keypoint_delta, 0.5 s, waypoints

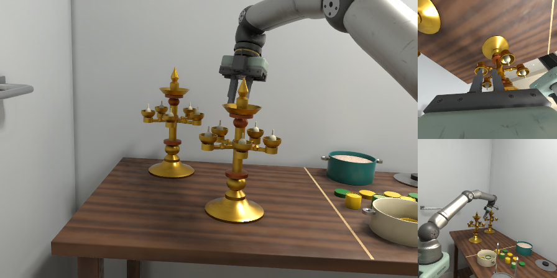R 75 134 964, -16 93 -33, 90 0 -43, 20. Base. Camera 376, 1 23 97, 100 -5 0

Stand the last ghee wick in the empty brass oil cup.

R537488509498511541533511524 B500500500
